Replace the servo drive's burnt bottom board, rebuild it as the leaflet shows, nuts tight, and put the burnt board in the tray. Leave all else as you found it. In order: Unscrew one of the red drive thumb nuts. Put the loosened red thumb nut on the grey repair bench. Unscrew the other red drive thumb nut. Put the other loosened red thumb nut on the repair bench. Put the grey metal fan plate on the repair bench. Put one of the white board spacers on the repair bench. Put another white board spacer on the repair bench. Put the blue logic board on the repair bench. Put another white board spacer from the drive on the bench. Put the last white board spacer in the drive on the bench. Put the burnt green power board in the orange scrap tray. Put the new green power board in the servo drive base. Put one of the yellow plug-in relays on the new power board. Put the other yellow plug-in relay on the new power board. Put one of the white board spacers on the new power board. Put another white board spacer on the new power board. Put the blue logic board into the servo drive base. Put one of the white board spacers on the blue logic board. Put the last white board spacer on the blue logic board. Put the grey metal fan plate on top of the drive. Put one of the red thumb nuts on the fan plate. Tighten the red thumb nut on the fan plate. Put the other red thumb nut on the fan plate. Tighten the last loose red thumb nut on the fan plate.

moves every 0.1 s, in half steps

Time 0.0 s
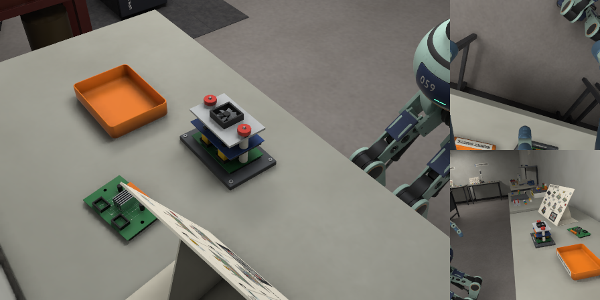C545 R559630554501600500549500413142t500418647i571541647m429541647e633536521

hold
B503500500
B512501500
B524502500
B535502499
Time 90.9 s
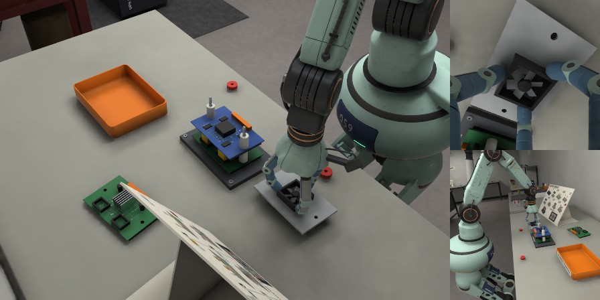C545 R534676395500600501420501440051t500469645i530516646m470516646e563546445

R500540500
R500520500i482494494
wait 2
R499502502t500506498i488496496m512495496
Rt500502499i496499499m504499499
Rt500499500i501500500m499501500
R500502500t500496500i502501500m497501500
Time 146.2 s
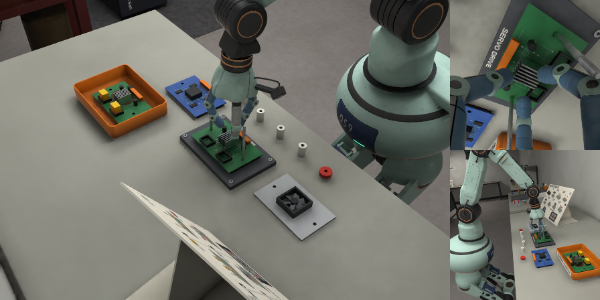C545 R504666435494600497420494440033t500476646i522511646m478511646e561541463

R498468499m499502501
R498482499
R500492500t500499500
Rt500499500m499501500
hold
hold
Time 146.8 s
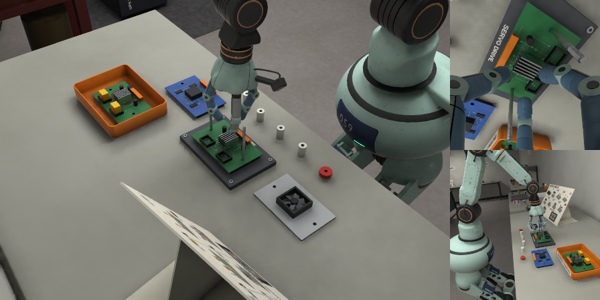C545 R504662435495600497420494440037t500473647i523513647m477513647e563539465

R500480500t500501500i499499500m501499500
R500460500t500505499i494496498m507496498
R502450501t500504500i497498500m504498500
R497452501t500505499i494497498m506497498
R482462510500502500500t500500501i501501501m499501501
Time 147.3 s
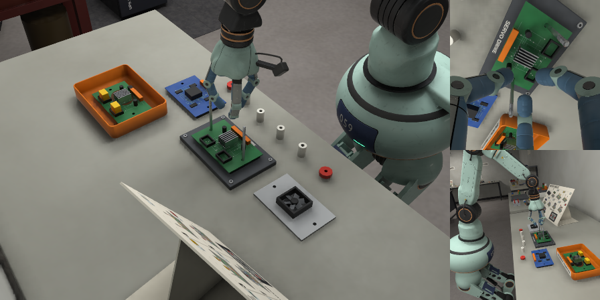C545 R504652435494600497420494440028t500478646i519510646m481511646e569537467

R465474519499504497500i501501501m499501501
R439484532499508497500
R422492541501510498500
R413496546501512498500
R413498546500514500500
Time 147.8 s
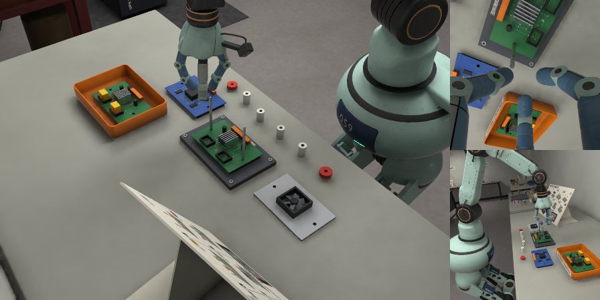C545 R487648443497600497416495446030t500477647i520511647m480511647e560540467

R412502548502516501500
R415506547503516499500
R413508546501516498500
R412510548501516498500
R412514548502518501500
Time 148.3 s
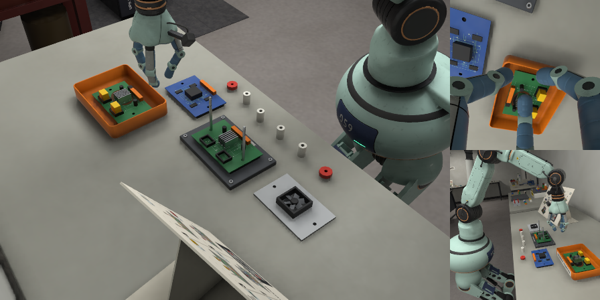C545 R462649456499600498409498459030t500477647i520511647m480511647e542551469

R413516546502518501500
R416518545502516501500
R416524545502514501500
R416530545500514500500
R421536543500514500500
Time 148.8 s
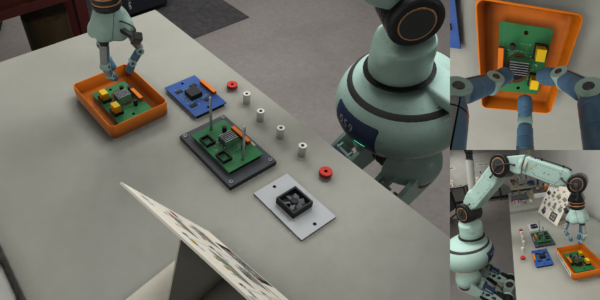C545 R438655469500600499403499474030t500477647i520511647m480511647e522569473

R433544535502510501500
R450550528502508501500
R472546513
R489538506
R497520501
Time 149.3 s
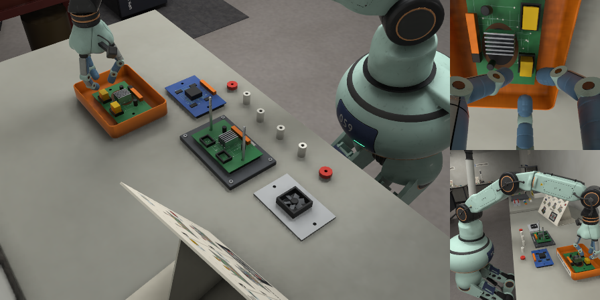C545 R427667475500600500402500480030t500477647i520511647m480511647e512587477

hold
hold
hold
R501516498
R499532497
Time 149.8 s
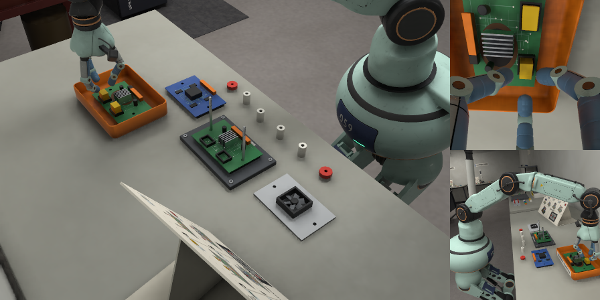C545 R427669475500600500402500480030t500477647i520511647m480511647e512587477

R499532497
R500524500
R500512500500502500500
hold
hold
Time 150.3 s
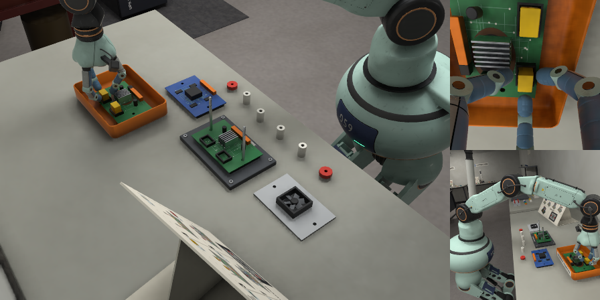C545 R427675474500600500402500481030t500477647i520511647m480511647e511589476

hold
Rt500506500i495497500m505497500
hold
Rt500506500
Rt500506500i495497500m505497500
Rt500506500i497498500m505497500
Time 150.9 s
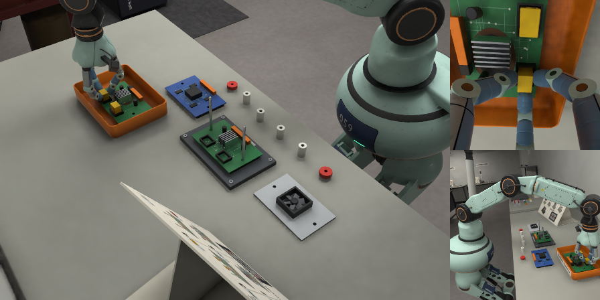C545 R427675474500600500402500481018t500484648i515509647m486508647e511589476

Rt500501499i499500499m505497500
hold
Rt500506497i493495497m505497497
Rt500511496i489493495m507496495
hold
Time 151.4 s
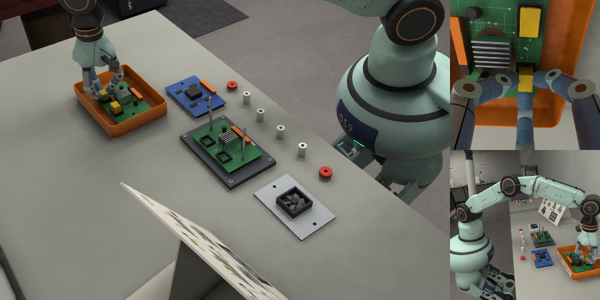C545 R427675474500600500402500481014t500486647i514509647m489507646e511589476

R500490500i491493495
R500472500i491492495
R509454495
R526442486t500508497
R546440472
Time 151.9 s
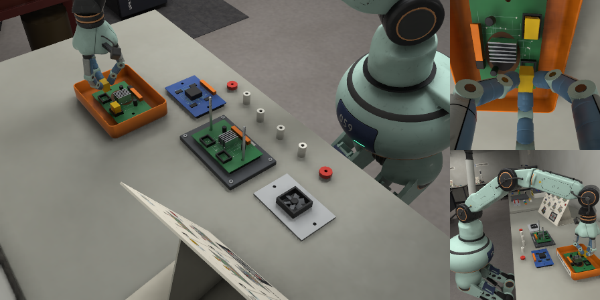C545 R431664472499600500402499481013t500486647i514509647m489507646e514582476

R562444460i490491495m507495496
R572452454t500510495i489490494m508495495
R578460450i488490493m509494495
R581466449t500511495
R582470450m509494495
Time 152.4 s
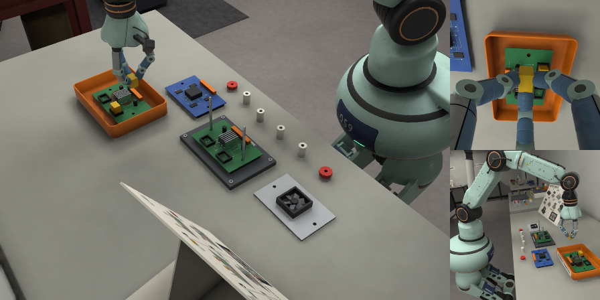C545 R452652459499600500402499481013t500486647i513509647m489507646e531560470

R582474450i489489493
R581478447
R584480446499502497500
R584484446
R584488446
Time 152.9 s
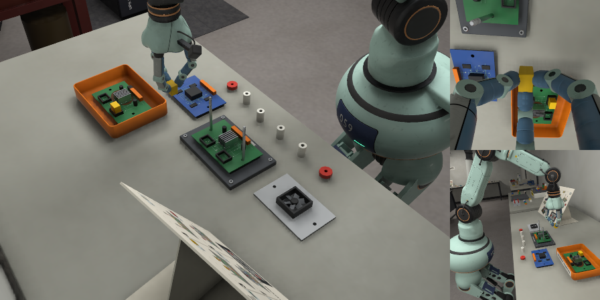C545 R475647445499600500402499482013t500486647i514509647m490507646e549546466

R584492446
R572500454
R556510464
R535522476
R516536490
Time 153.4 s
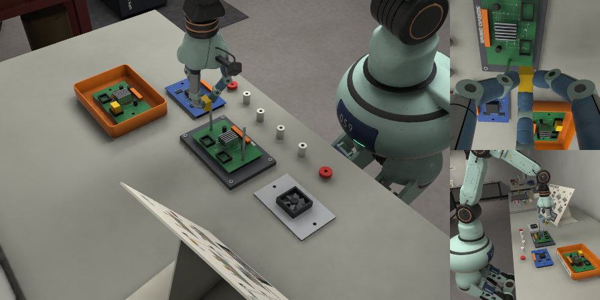C545 R491650436500600500402500481013t500486647i514509647m490507646e559541464

R502556496
R498576499
R498576499
R500558500m508495496
R502534501
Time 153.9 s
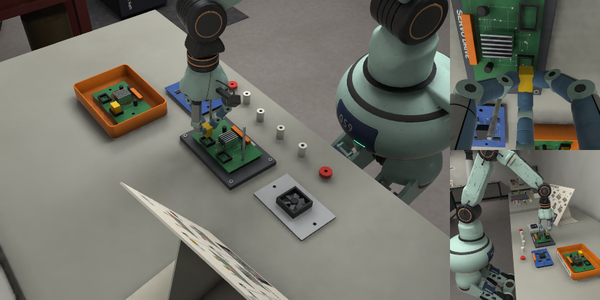C545 R491667435500600500402500482013t500486647i514509647m490507646e551546461

R502514501
hold
hold
R500502500500502500500
R500506500500506500500
R500510500500506500500
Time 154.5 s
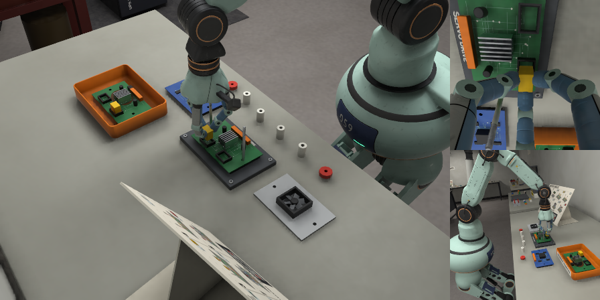C545 R491669436500600500401500484013t500486647i514509647m490507646e550547460

R500510500
R500510500
R500510500
R500510500i489489492m507495496
R500510500
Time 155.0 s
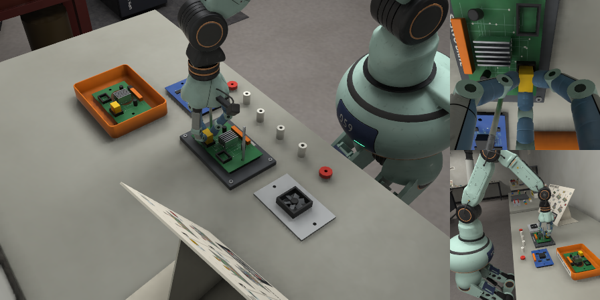C545 R491671435500600500401500485013t500486647i514508647m490507646e549548460

R500500500
hold
hold
hold
hold
hold
